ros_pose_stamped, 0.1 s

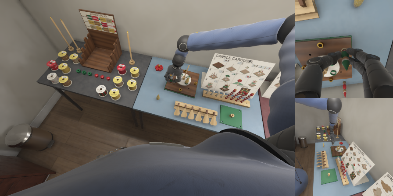R 712 -288 111, 12 -2 -99, 58 81 5, 12, tips 0 -18 176, 15 17 178, -15 17 178. Base. Camera 123 -15 930, 48 -6 -88, -12 -99 0
pose: {position: {x: 0.7121, y: -0.2876, z: 0.1107}, orientation: {x: 0.304, y: 0.951, z: 0.009, w: 0.058}}
gripper: {position: 0.0121}
thumb: {thumb_x: 0.0000, thumb_y: -0.0178, thumb_z: 0.1764}
index: {index_x: 0.0152, index_y: 0.0165, index_z: 0.1781}
middle: {middle_x: -0.0152, middle_y: 0.0172, middle_z: 0.1776}
base: {forward: 0.0000, left: 0.0000, turn_left: 0.000}

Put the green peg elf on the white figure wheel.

pose: {position: {x: 0.7232, y: -0.3204, z: 0.1141}, orientation: {x: 0.374, y: 0.926, z: 0.005, w: 0.058}}
gripper: {position: 0.0000}
thumb: {thumb_x: 0.0000, thumb_y: -0.0100, thumb_z: 0.1737}
index: {index_x: 0.0152, index_y: 0.0086, index_z: 0.1752}
middle: {middle_x: -0.0152, middle_y: 0.0113, middle_z: 0.1756}
